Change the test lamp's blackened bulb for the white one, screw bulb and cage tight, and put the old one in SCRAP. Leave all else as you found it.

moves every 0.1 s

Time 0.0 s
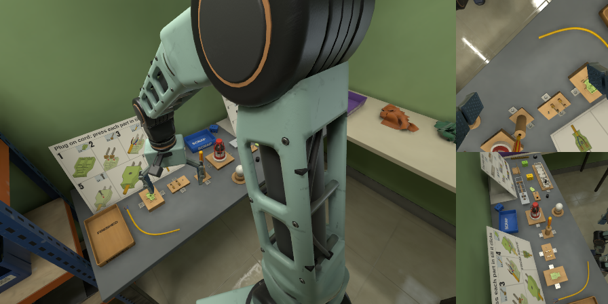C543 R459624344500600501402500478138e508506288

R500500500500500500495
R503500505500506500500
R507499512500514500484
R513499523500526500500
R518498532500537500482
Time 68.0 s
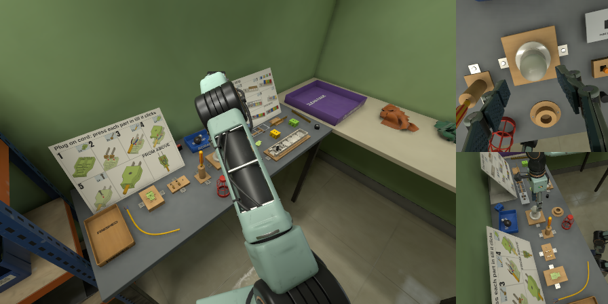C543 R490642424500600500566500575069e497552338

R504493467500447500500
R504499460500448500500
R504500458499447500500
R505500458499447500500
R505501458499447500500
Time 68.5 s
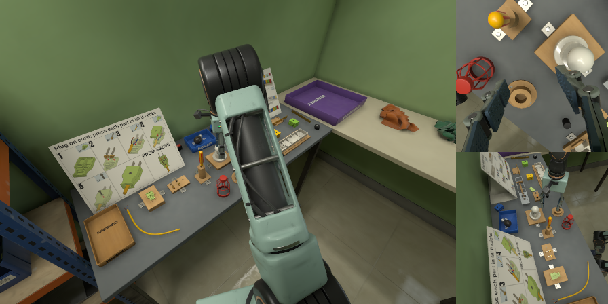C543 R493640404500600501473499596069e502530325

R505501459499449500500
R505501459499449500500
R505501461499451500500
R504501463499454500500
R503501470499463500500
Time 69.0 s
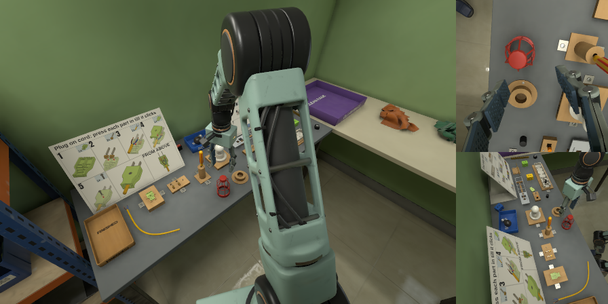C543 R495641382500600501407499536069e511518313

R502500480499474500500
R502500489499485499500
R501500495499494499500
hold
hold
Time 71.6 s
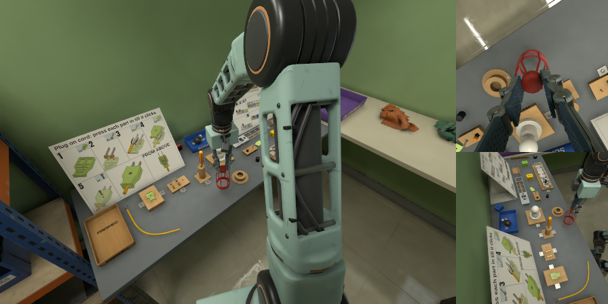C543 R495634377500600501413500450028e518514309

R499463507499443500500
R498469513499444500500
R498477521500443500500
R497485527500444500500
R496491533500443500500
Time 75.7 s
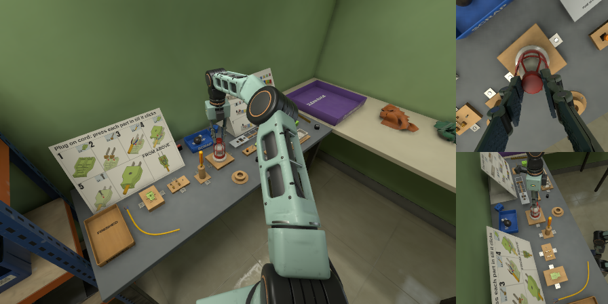C543 R490642427500600501599500517028e525559348

R499502500499556500500
R499502500500558499500
R499502499500558499500e495497499
R499502500500558499500
R499502500499558500500
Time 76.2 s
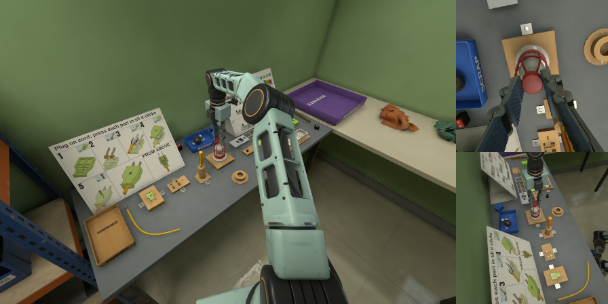C543 R490642427500600501571500429028e522557347

R498502500499558500500
R498502500499558499500
R498502500500559499500
R498502500500558500500
R498502501500558500500
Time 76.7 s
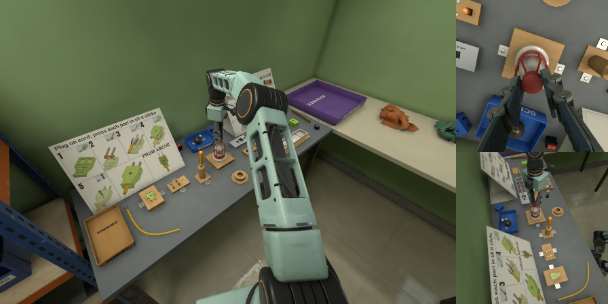C543 R490642427500600500471500404028e518555346

R498502501500558500500
R498502501500558500500
R498502501500558499500
R499502501500559499500
R499502501500559499500
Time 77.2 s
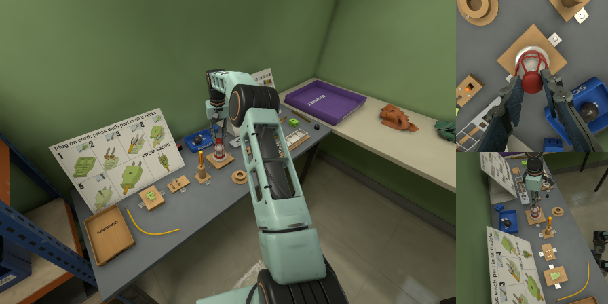C543 R490642427500600499400500491028e513554345

R499502501501558499500e494498498
R499502501501558499500
R499502501500558499500
R500502501500558499500
R500502501500558499500
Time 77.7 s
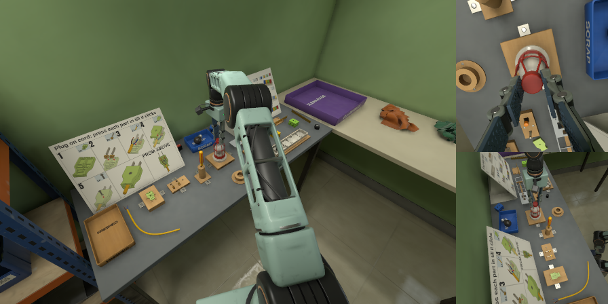C543 R490642427500600500436500577028e510554343

R500502501500558499500
R500502501500559499500
R500502500500558499500
R500502500500557499500
R500502500500558499500
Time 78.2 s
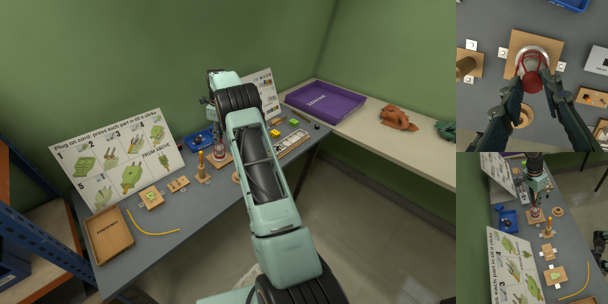C543 R490642427500600500537500593028e505554342

R500501500500556499500
R500501500500542500500
R500501499500526500500
R500501499500517499500
R500501499500516499500
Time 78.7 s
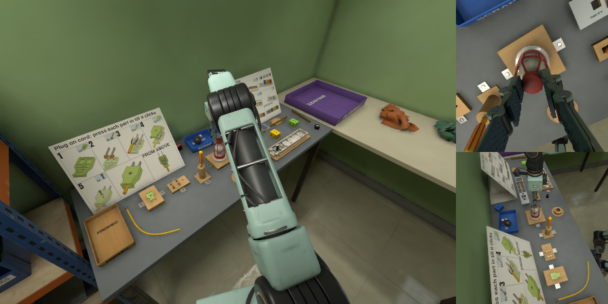C543 R490642427500600500592500539028e502554341

R500501499499516500500
R500502499499516500500e488506499
R500502499499516499500e476511495
R500501499500510499500e479509497
hold
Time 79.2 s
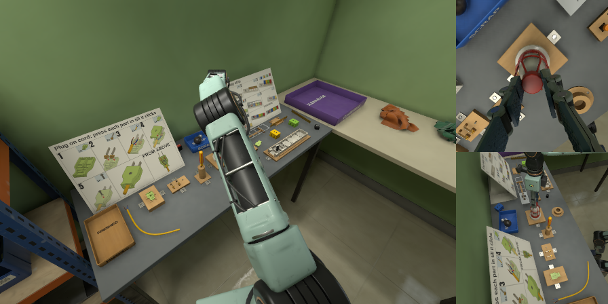C543 R490642427499600500599501514028e495557341

R500501499500501499500
hold
hold
R500501499500500500514
hold
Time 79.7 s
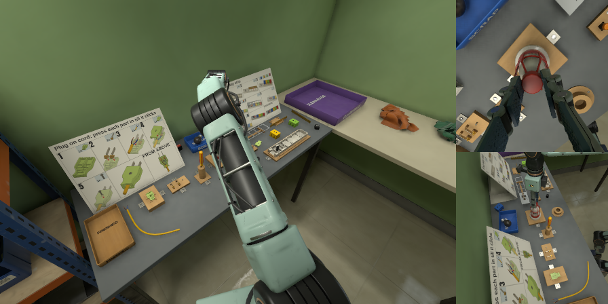C543 R490643427499600501599500513028e494557340

hold
hold
R500500501500497499500
R500500501500478500500
R500500500499456500500
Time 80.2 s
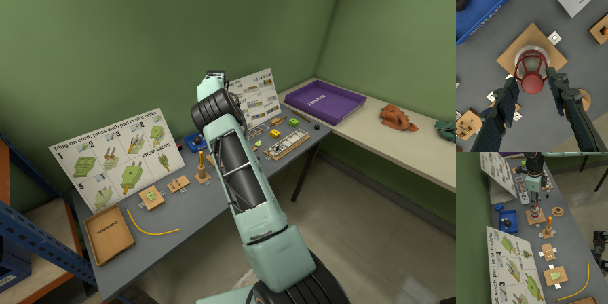C543 R490643427500600500598500519042e495557340

R500499500500446500500
R499499500500442501500
R500499500500443501500
R500500500500443500500
R500500500500443500500
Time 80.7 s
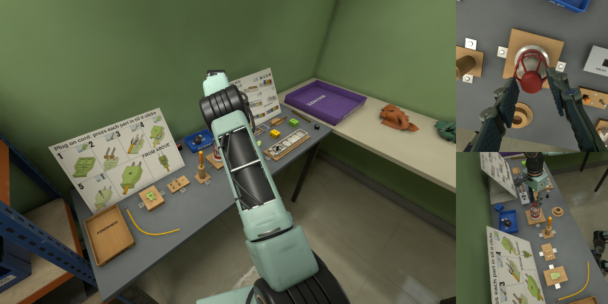C543 R490643427500600500525500597042e499555341

R500500500500442501500
R500500500500442501500
R500500500500443500500
R500500500500444500500
R501500500500442500500
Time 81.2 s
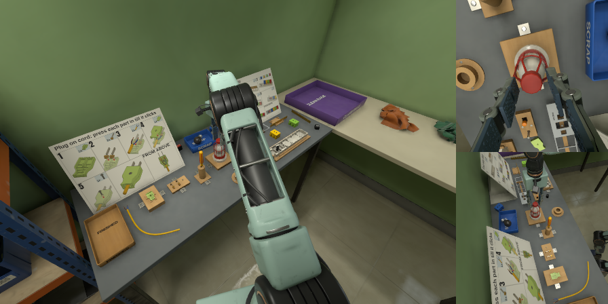C543 R490643427500600500427500568042e504554342

R500500500499443500500
R500500500499444500500
R500500500500443501500
R500499500500443501500
R500499500500443500500
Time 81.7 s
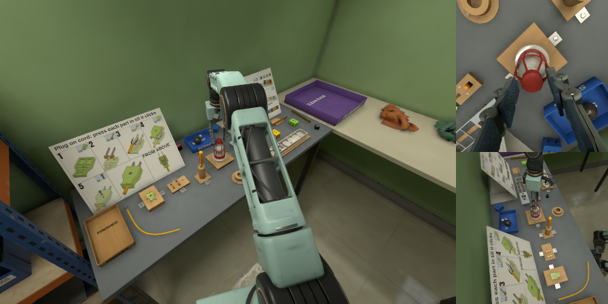C543 R490642427500600500405500468042e508554343

R500501500500442500500
R500500500500442501500
R500500500500443501500
R500500500500444500500
R500500499500442500500
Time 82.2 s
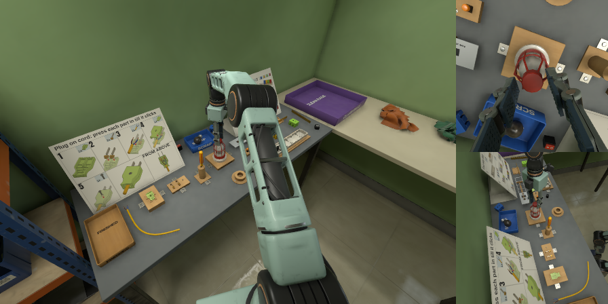C543 R490642427500600500484500401042e513554344

R500500500500443500500
R500500500500443500500
R499500500500442500500
R500499500500442501500
R501500500500443501500
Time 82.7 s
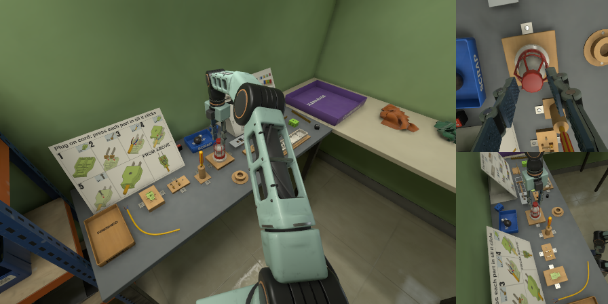C543 R490642427500600500579500439042e517555345

R501500500500444500500
R500500500500456500500
R499500500500469500500
R500500500500476500500
R500500500500478500500
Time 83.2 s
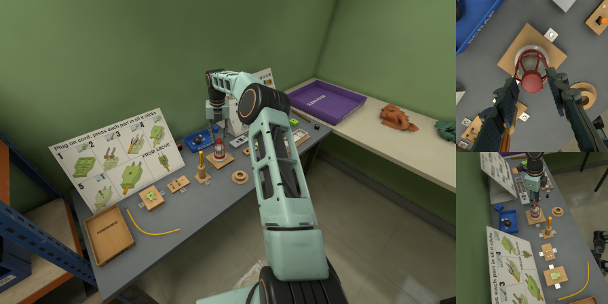C543 R490642427500600500600500510042e520556346

R500500500500478500460e508504502
R500500500500486500460
R500500500500495500460
hold
hold
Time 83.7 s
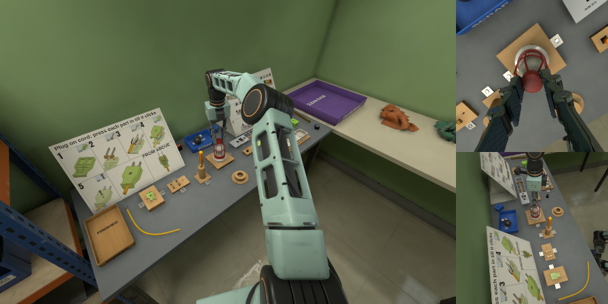C543 R490642427500600500595500531028e522557346

hold
R500499500500503500500
R500500500500522500500
R500500500500544500500
R500500500500555500500
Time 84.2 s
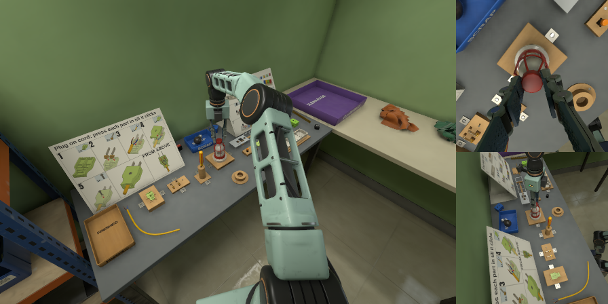C543 R490642427500600500600500508028e521557346

R500500500500556500500
R500500500500558500500
R500500500500558499500
R500500500500558499500
R499500500500557499500
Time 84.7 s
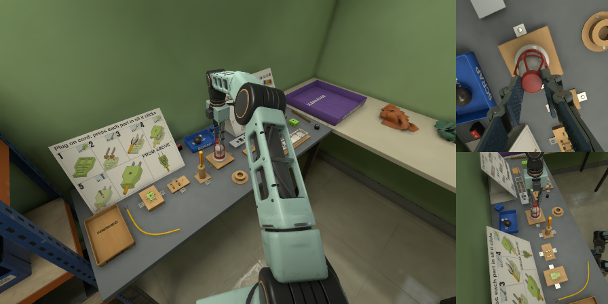C543 R490642427500600500546500411028e517555345

R499500500500557499500
R499500500500558499500e495500499
R500500500500557500500
R500500500500557500500
R500500500500557500500
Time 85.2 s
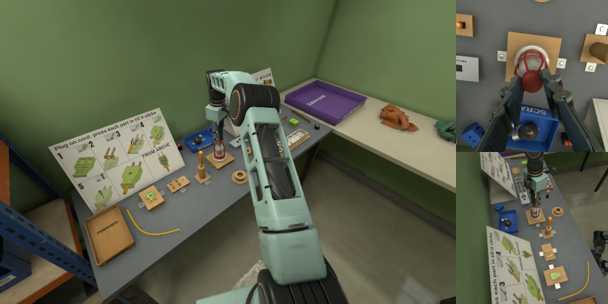C543 R490643427500600500444500417028e513554344

R500500500500558500500
R500500500500558500500
R500500500500558500500
R500500500500557499500
R500500500500557499500
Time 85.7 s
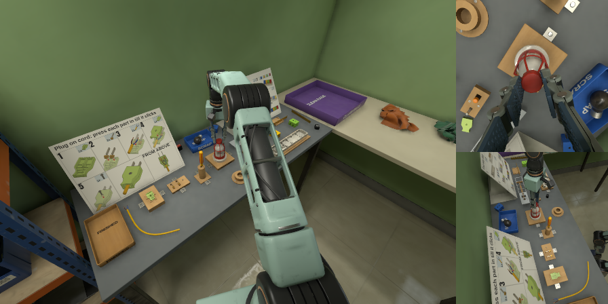C543 R490643427500600500401500511028e509553343

R500500500500557499500
R500500500500557499500
R500500500500557499500
R500500500500557499500
R500500500500558499500
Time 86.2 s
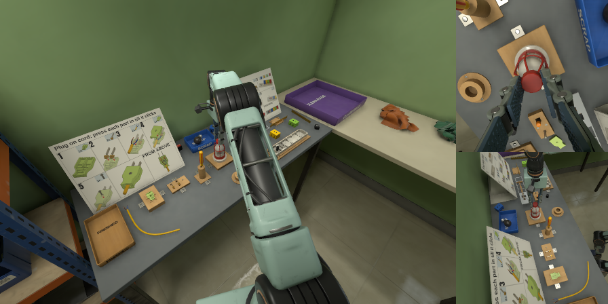C543 R490643427500600500462499593028e504554342

R500500500499557499500
R500500500499558499500
R500500500500557499500
R500500500500557500500
R500500500500557500500
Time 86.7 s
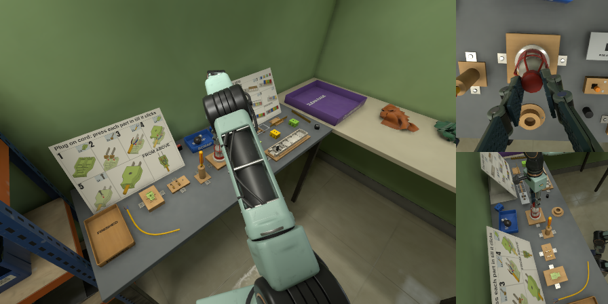C543 R490643427500600500563500578028e500555341

R500500500500545499500
R500500500500531499500
R500500500500526500500
R500500500500525500500
R500501500500523500500e489506498
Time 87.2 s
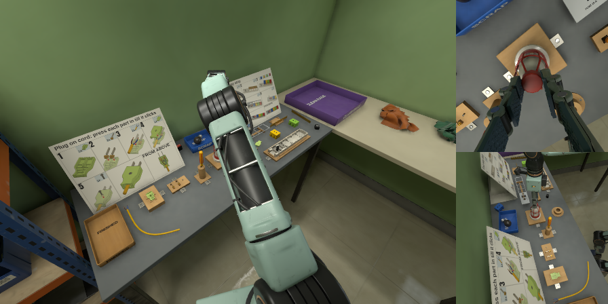C543 R490643427500600500597500526028e497556341

R500500500500515500500
hold
hold
R500501500500500500520
hold
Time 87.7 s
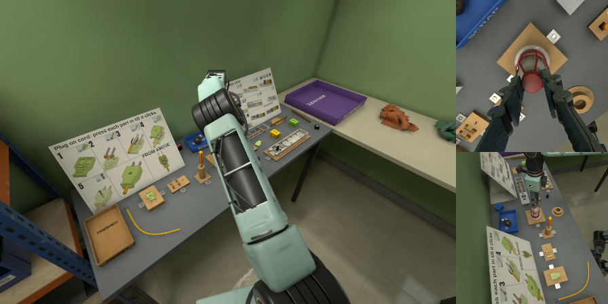C543 R490643427500600500599500514028e495558341

hold
hold
hold
hold
R500498500500500500510
R500488500
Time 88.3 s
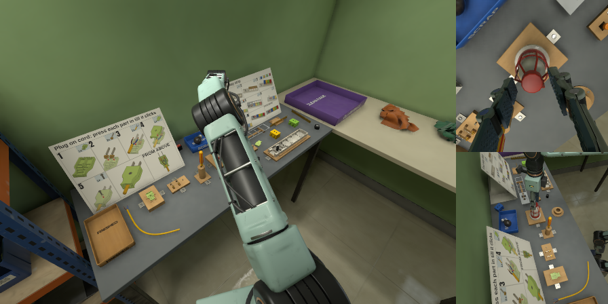C543 R490643427500600500599500513048e495558340

R500475499500500500538e498492495
R502463492500497500500
R503458483500494500540
R506462471500491500540
R508469464500488499540
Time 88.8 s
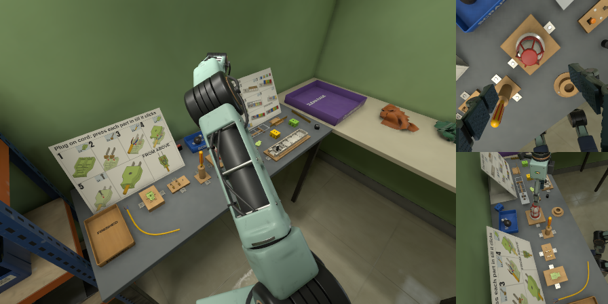C543 R491625420500600500598500521108e493544332

R507478468500489499530
R505486479499493500500
R503494490
R501499498499499500500
hold
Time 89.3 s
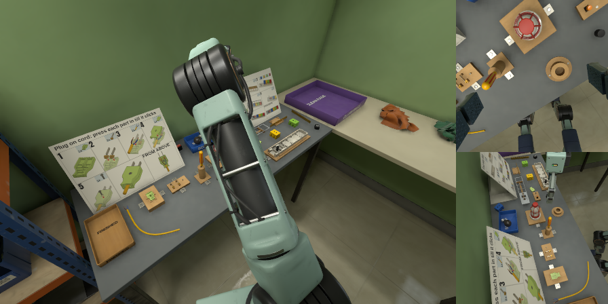C543 R494618410500600500595500533138e493532323

hold
R500500500
hold
hold
hold
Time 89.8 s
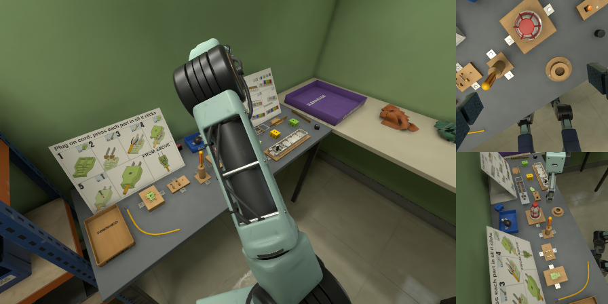C543 R494618410500600500595500533138e493533323

hold
hold
hold
hold
hold
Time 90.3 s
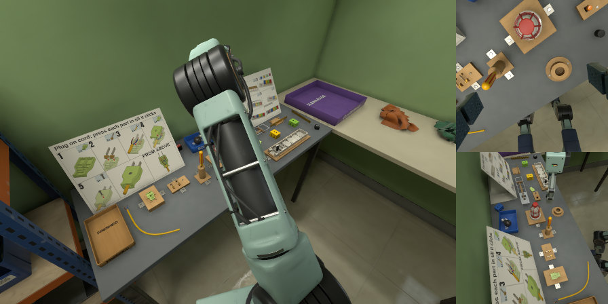C543 R494618410500600500595500533138e493533323

done
